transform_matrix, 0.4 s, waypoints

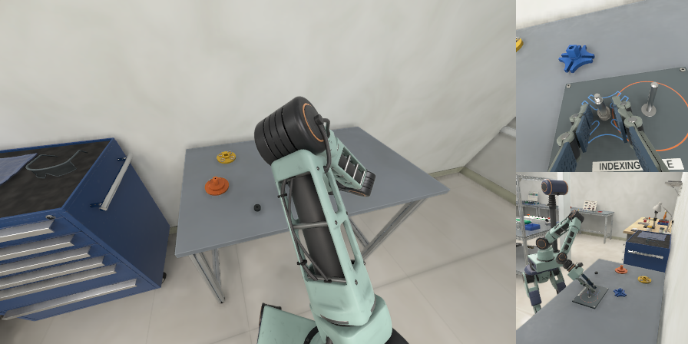R 598 84 35, 62 47 -63, 61 -79 0, 33. Base. Head 15 42. Camera 1 156 575, 72 19 -66, 25 -97 0
matrix: 0.500 0.608 0.617 0.598 0.387 -0.794 0.469 0.084 0.775 0.004 -0.632 0.035; gripper: 0.033
base: 0.000 0.000 0.000
head: 0.254 0.727

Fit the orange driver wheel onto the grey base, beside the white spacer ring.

matrix: 0.501 0.608 0.616 0.592 0.388 -0.794 0.468 0.080 0.774 0.004 -0.634 0.077
